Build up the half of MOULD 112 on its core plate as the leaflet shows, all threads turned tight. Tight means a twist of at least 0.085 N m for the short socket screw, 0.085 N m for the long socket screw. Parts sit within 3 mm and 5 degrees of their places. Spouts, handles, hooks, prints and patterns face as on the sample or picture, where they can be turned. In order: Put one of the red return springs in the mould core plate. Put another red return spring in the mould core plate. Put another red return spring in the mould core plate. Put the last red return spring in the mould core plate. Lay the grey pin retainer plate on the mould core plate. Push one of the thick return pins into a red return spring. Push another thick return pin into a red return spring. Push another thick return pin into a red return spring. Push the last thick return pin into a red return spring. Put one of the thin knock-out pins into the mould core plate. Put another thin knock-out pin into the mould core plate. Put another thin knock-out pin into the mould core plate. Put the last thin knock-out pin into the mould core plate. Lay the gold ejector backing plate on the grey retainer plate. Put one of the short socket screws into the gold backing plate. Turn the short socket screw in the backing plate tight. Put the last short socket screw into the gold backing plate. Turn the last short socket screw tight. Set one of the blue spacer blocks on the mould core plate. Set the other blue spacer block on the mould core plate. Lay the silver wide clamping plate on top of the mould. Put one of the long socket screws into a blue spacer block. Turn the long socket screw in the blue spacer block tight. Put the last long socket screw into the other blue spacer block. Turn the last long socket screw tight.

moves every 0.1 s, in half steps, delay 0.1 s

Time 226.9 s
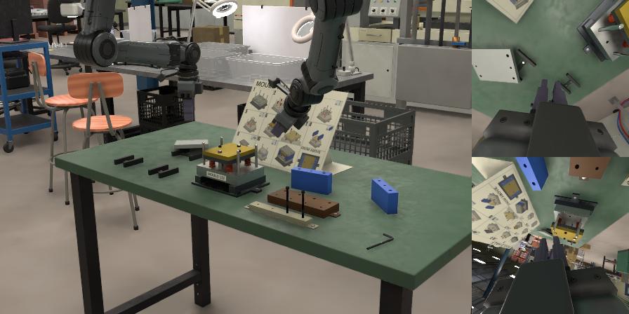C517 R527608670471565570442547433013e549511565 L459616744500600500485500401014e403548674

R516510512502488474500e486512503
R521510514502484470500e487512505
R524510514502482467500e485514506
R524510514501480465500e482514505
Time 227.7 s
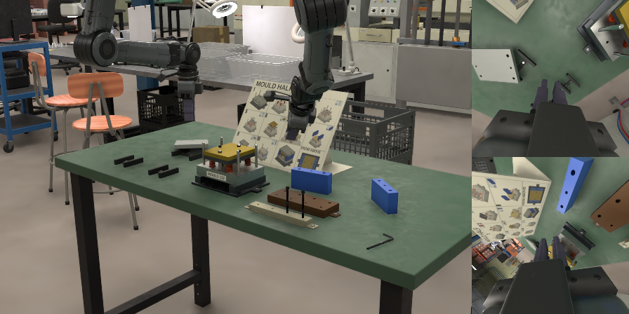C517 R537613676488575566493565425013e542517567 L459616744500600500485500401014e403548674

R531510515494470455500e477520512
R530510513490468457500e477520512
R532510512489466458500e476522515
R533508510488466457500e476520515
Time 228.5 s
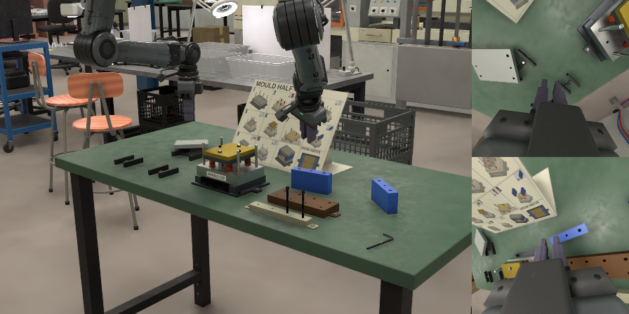C517 R550617680509585551567533434013e531526573 L459616744500600500485500401014e403548674

R523504504477458467500e474522523
R519504501476456470500e475522525
R518502499476454472500e475520525
R515500499475454475500e475520525
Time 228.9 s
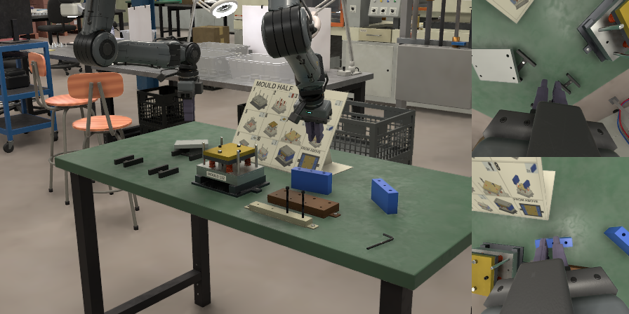C517 R555617681515590540590504458013e526531578 L459616744500600500485500401014e403548674

R512500500475454479500e476520527
R508500498475454484500e476518527
R505498497476454486500e478516526
R503498496475454488500e479516525
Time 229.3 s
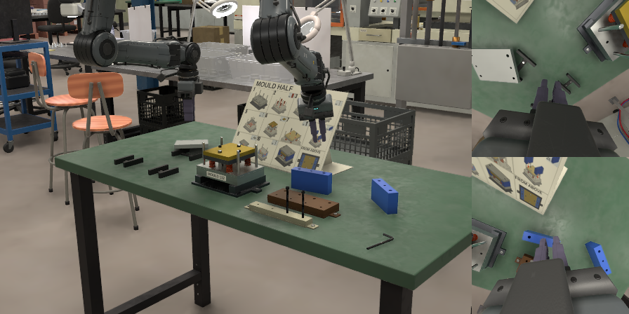C517 R558617680517595528599485493013e520535584 L459616744500600500485500401014e403548674

R500498496477456492500e480514527
R498496496479456495500e479512525
R495496496480458497500e482512526
R495496498481460499500e484512525
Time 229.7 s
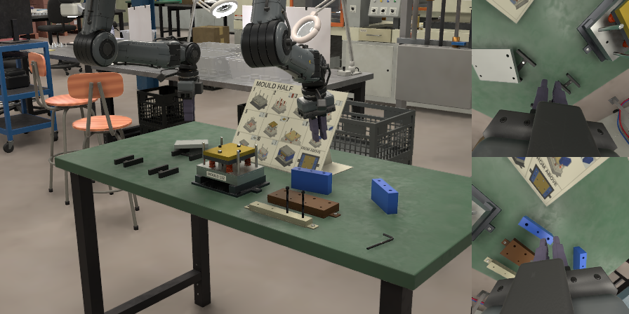C517 R557617679514598517594482529013e515538590 L459616744500600500485500401014e403548674

R492496498484460500500e485510522
R492496498486462503500
R490494499487464505500e488508520
R490494499489468504500e487506518
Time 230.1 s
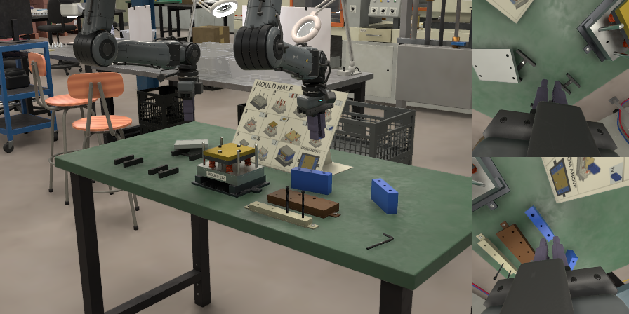C517 R556616679509599509581488558013e512541595 L459616744500600500485500401014e403548674

R490494499491470505500e488506516
R491496500491472505500e492506514
R493496499493476504500 L502500499
R488496500494480506500
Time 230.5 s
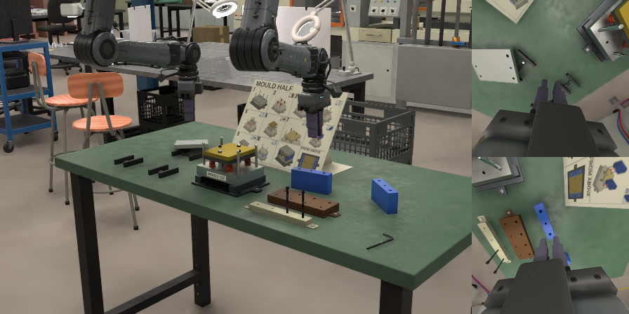C517 R554614679504600503566495575013e509542599 L459616744500600500485500401014e403548674

R495496498496484505500
R496496500497486504500
R496498500498490501500
R497498499498494501500
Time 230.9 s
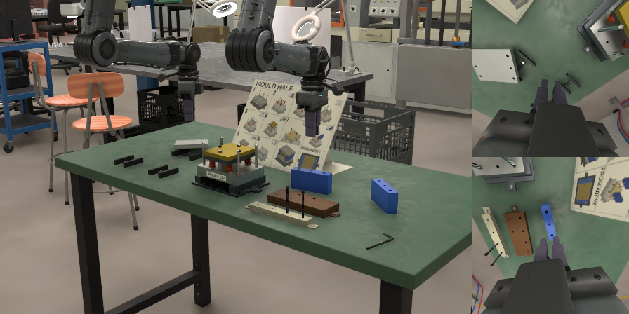C517 R552614679500600501557499582013e507543601 L459616744500600500485500401014e403548674

hold
hold
hold
R500506500500500500533
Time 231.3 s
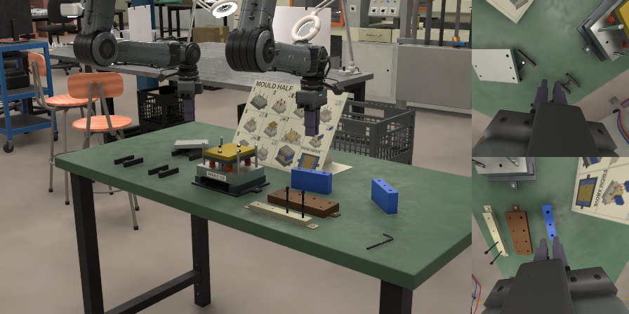C517 R552613679500600500555500583013e507543601 L459616744500600500485500401014e403548674

R500514500
R500534500
R500558500e508506510
R500572500
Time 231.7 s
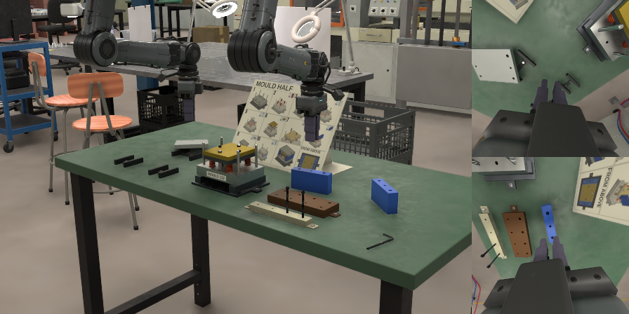C517 R552619679500600500555500584017e508543602 L459616744500600500485500401014e403548674

R498572501
R500554500
R500534500
R500516500
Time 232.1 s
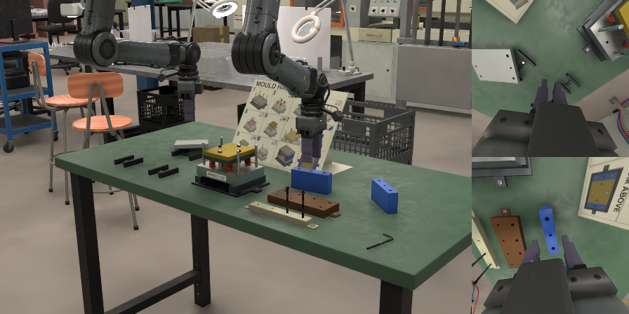C517 R552633679500600500555500584046e510545605 L459616744500600500485500401014e403548674

hold
hold
R500508500500500500492
R500518500
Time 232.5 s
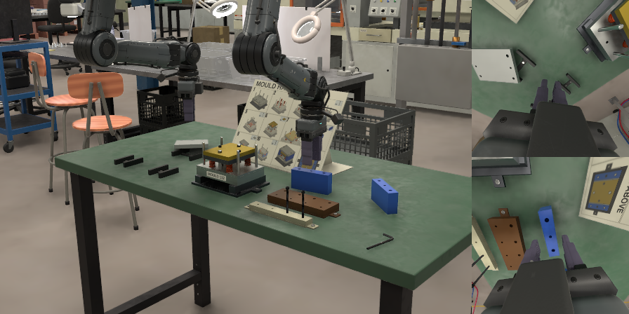C517 R552634679500600500555500584046e511545605 L459616744500600500485500401014e403548674

R500526500
R500532500
R500528500
R500520500
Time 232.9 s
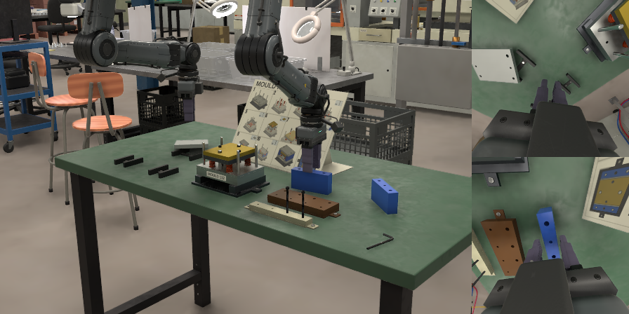C517 R552640679500600500555500584038e512546607 L459616744500600500485500401014e403548674

R500512500
hold
hold
R500498500500500500480
hold
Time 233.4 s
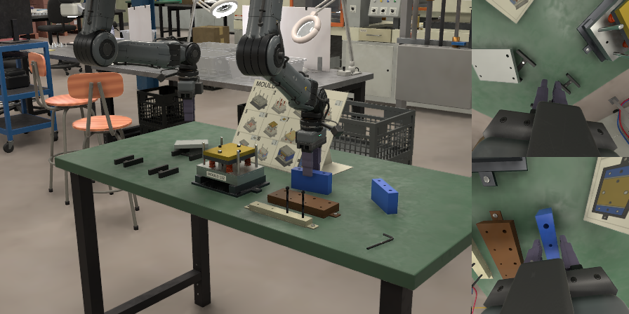C517 R552643679500600500555500584038e513546608 L459616744500600500485500401014e403548674

hold
hold
hold
hold
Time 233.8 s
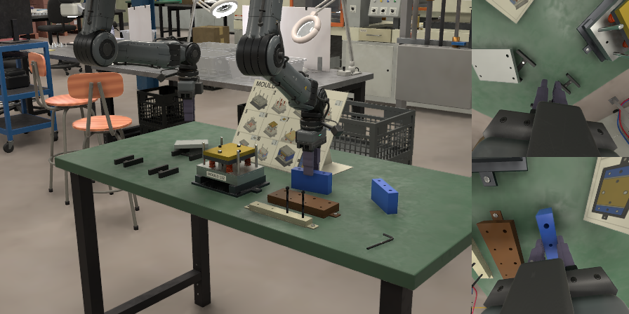C517 R552642679500600500555500584027e513546608 L459616744500600500485500401014e403548674

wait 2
R500490500
R500478500
R500472500500496500500
R501468502500490500500
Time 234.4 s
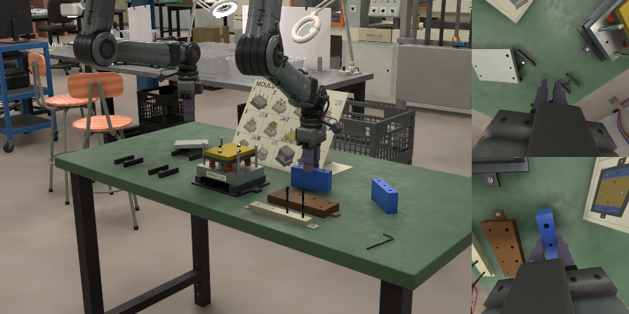C517 R552640679500600500555500584027e512546607 L459616744500600500485500401014e403548674

R498458501500480500500
R496448502500472500500
R489446501500466500500
R483446502500464500500
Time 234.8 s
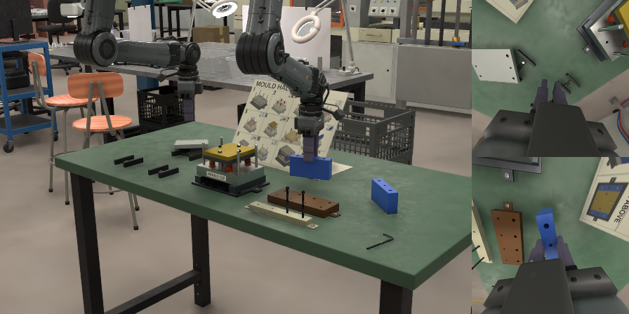C517 R551630679500600500540500592027e513545603 L459616744500600500485500401014e403548674

R479450503500464500500
R474454503500464500500
R468456504500464500500
R462460505500464500500
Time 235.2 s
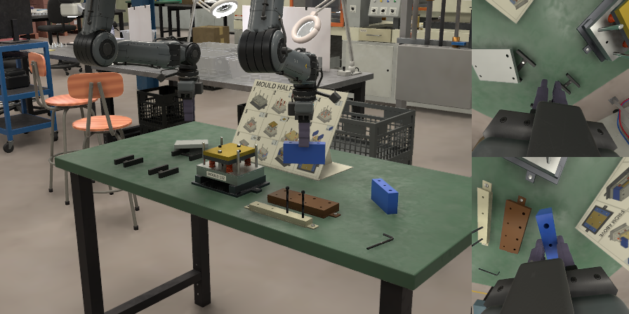C517 R545620679500600500512500599027e514543599 L459616744500600500485500401014e403548674

R457464505501466502500
R453468505501464502500
R447472506500464500500
R444474506500464500500
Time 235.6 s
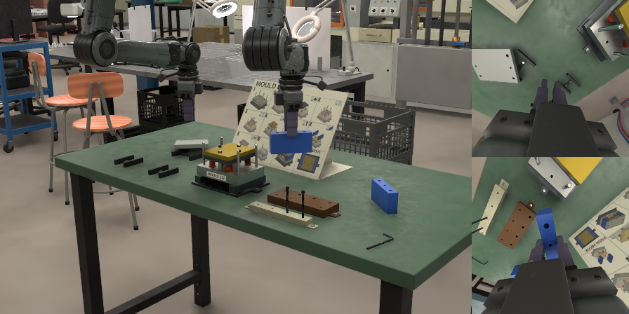C517 R535613680500600500484500599027e516541595 L459616744500600500485500401014e403548674

R442476507500464500500
R438476507500464500500
R439478506500464500500
R440476508501464502500e532504508
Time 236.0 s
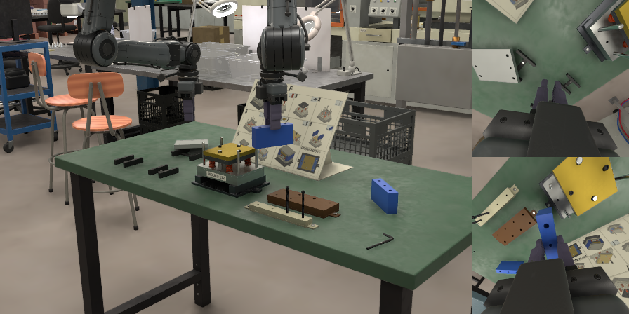C517 R522608681501600500458500591027e525541593 L459616744500600500485500401014e403548674

R439476506501466502500e526506513
R441480505500466500500
R451488506500468500500
R464498506500472500500
